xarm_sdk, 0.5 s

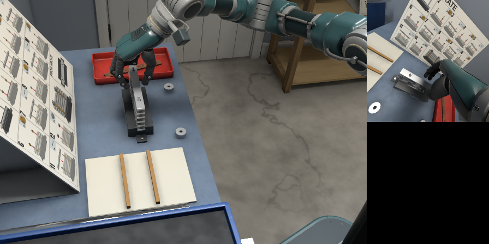R 446 -478 111, 1 2 -100, 91 -42 0, 27, tips 15 26 125, 24 68 125, 7 68 125, -10 41 66, -21 39 59. Camera 825 211 782, -42 -56 -72, -82 57 5
arm.set_servo_cartesian([446.3, -477.8, 111.2, -179.9, -1.1, 65.4])
arm.set_gripper_position(241)
arm.move_thumb(14.8, 25.6, 124.6)
arm.move_index(23.7, 67.9, 125.3)
arm.move_middle(6.6, 67.9, 125.5)
arm.move_ring(-10.0, 40.5, 66.0)
arm.move_little(-21.1, 39.5, 59.2)

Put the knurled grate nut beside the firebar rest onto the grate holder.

arm.set_servo_cartesian([414.6, -410.1, 139.8, -179.8, -0.5, 66.3])
arm.set_gripper_position(328)
arm.move_thumb(14.8, 20.6, 124.6)
arm.move_index(23.7, 72.9, 125.3)
arm.move_middle(6.6, 72.9, 125.5)
arm.move_little(-21.2, 38.6, 60.0)
